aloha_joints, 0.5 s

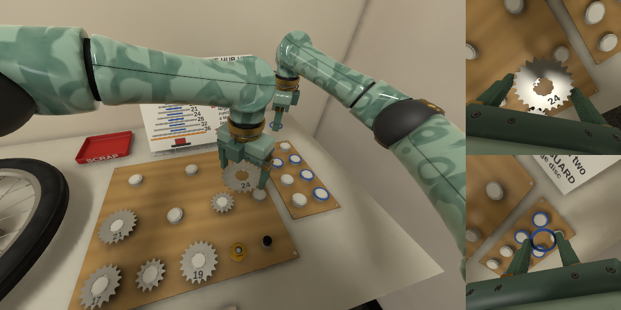R joints 99 33 -68 63 126 -131 15, 648 -286 125, 1 2 -100, 86 -50 0, 43. L joints 127 -10 -107 77 144 -91 57, 467 -112 124, 1 1 -100, -77 -64 -1, 99. Torso joints 209. Base. Head -14 43. Camera 206 -22 441, 71 -18 -68, -25 -97 0
[2.220, -0.170, -1.874, 1.351, 2.511, -1.585, 0.992, 0.90, 1.731, 0.579, -1.189, 1.098, 2.191, -2.290, 0.269, 0.39, 0.209, 0.000, 0.000, 0.000, -0.248, 0.751]

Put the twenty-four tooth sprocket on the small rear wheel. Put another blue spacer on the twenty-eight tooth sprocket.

[2.219, -0.167, -1.874, 1.353, 2.511, -1.584, 0.991, 0.81, 1.731, 0.577, -1.190, 1.096, 2.190, -2.290, 0.269, 0.30, 0.209, -0.001, 0.130, 0.000, -0.248, 0.751]
